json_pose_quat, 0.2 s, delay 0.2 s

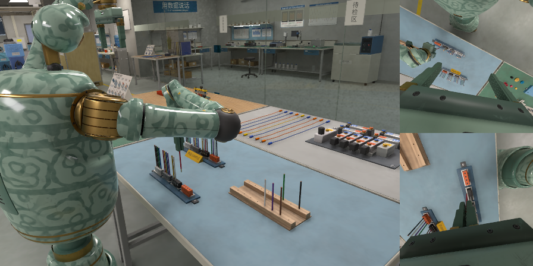R 405 -125 991, 1 -1 -100, -97 24 -1, 4. L 333 103 1369, 0 0 -100, 0 100 0, 110. Base. Camera -286 -863 1405, 70 63 -34, 66 -75 -6
{"right": {"position": [0.405, -0.125, 0.991], "rotation": [0.000, 0.618, -0.786, 0.006], "gripper": 0.004}, "left": {"position": [0.333, 0.103, 1.369], "rotation": [0.001, -0.001, 1.000, -0.001], "gripper": 0.110}, "base": [0.000, 0.000, 0.000]}

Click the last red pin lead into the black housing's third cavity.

{"right": {"position": [0.403, -0.101, 0.957], "rotation": [-0.003, 0.618, -0.786, 0.004], "gripper": 0.000}}
